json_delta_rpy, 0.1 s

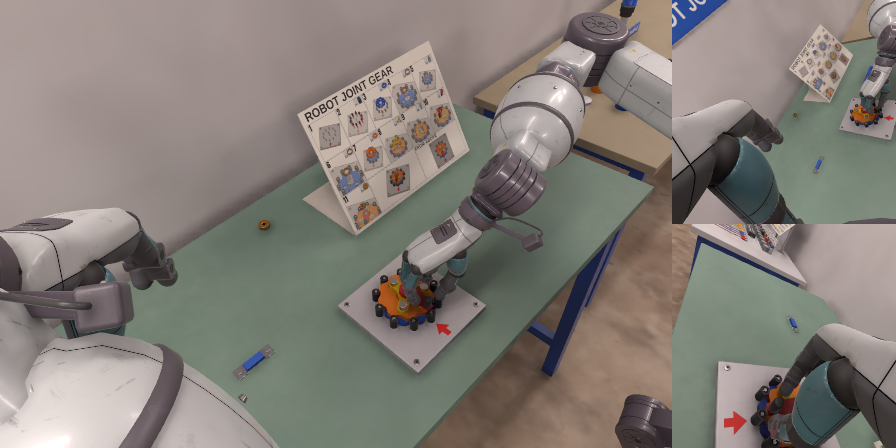R 603 125 79, 6 7 -100, 71 70 9, 14, tips 21 34 153, 23 82 155, 9 54 91. L 669 560 479, 0 0 -100, -61 79 0, 119, tips 21 14 152, 30 -130 154, 6 -130 154. Base. Camera 380 644 820, 45 -56 -70, -83 -55 -9

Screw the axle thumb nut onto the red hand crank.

{"right": {"grip": 0.12, "middle": {"middle_x": 0.0, "middle_y": -0.1, "middle_z": 1.9}}}
